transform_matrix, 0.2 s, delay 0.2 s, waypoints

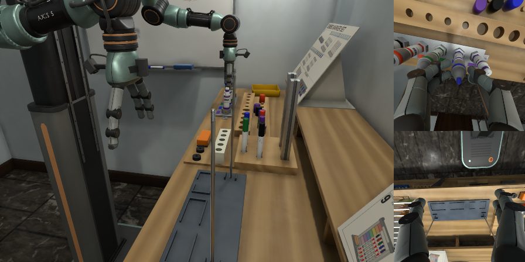R 243 -241 998, 0 0 -100, 0 100 0, 126, tips 0 -75 146, 12 74 147, -12 74 147. L 366 432 930, 0 -1 -100, 13 -99 1, 30, tips 0 24 146, 12 -23 146, -12 -23 146. Base. Camera 487 -690 1201, -21 89 -41, 97 22 -2
right matrix: -1.000 0.000 -0.002 0.243 0.000 1.000 -0.002 -0.241 0.002 -0.002 -1.000 0.998; gripper: 0.126; thumb: 0.000 -0.075 0.146; index: 0.012 0.074 0.147; middle: -0.012 0.074 0.147
left matrix: 0.992 0.126 -0.003 0.366 0.126 -0.992 -0.009 0.432 -0.004 0.009 -1.000 0.930; gripper: 0.030; thumb: 0.000 0.024 0.146; index: 0.012 -0.023 0.146; middle: -0.012 -0.023 0.146
base: 0.000 0.000 0.000

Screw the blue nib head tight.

right matrix: -1.000 0.000 -0.001 0.243 0.000 1.000 -0.001 -0.240 0.001 -0.001 -1.000 0.998
left matrix: 0.451 0.893 -0.002 0.367 0.893 -0.451 -0.010 0.432 -0.010 0.003 -1.000 0.930; gripper: 0.029; thumb: 0.000 0.025 0.146; index: 0.012 -0.023 0.147; middle: -0.012 -0.022 0.146
